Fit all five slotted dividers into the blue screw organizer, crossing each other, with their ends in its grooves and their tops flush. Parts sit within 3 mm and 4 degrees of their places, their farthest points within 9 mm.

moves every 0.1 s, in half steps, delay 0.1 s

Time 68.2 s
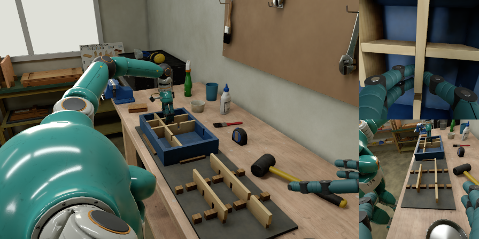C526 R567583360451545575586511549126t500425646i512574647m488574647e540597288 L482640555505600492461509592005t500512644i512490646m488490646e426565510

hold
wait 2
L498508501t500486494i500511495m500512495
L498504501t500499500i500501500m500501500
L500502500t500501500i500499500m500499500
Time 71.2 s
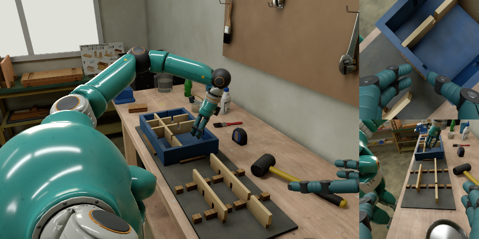C526 R567583360451546574586512549126t500425646i512574647m488574647e540597288 L517625488469594510544505590022t500520645i512481646m488481646e462555497

L550500407510534510500
L550502407508534509500
L547502406508534509500e572500421
L547504406510534510500
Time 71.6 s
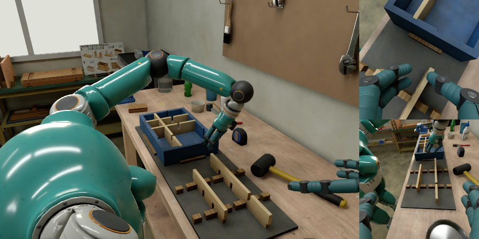C526 R567583360451546574586511549126t500425646i512574647m488574647e540597288 L528625468466591525565504576022t500520645i512481646m488481646e479556483

L547508406511534509500
L547520406510536508500
L543528412509534506500
L541532418511530505500
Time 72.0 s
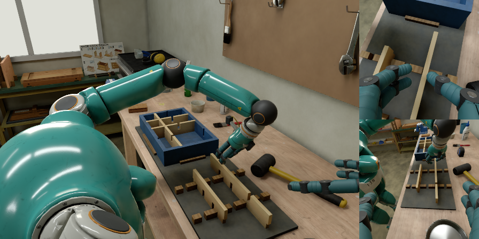C526 R567583360451546574586511549126t500425646i512574647m488574647e540597288 L539627447469586541583504556022t500520645i512481646m488481646e494558463

L532530434509524503500
L523524452506518501500
L513514474503510501500
L506506491
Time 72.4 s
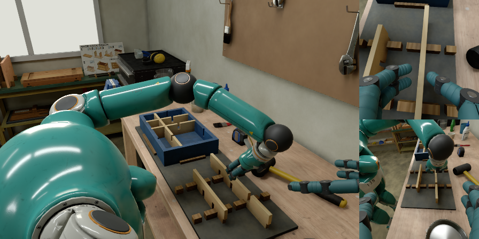C526 R567583360451546574586511549126t500425646i512574647m488574647e540597288 L545633435474582551591503542022t500520645i512481646m488481646e501565446

L502502499500502500500
hold
hold
L499508503
